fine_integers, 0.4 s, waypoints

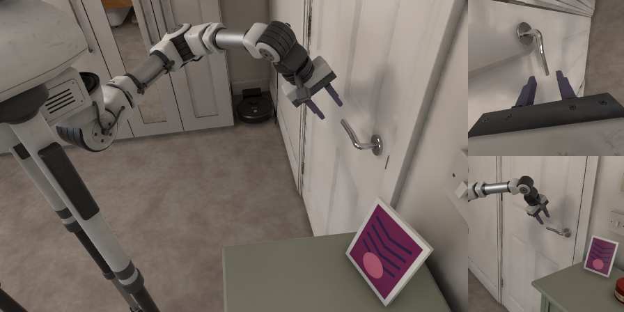R 659 -399 1049, 42 -39 -82, -64 52 -57, 40. Camera 24 -717 1523, 51 55 -66, 66 -74 -10
65940,-39917,104923,-11874,25401,-8126,4034

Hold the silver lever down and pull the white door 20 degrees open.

66249,-40270,104584,-11825,25397,-8227,4034
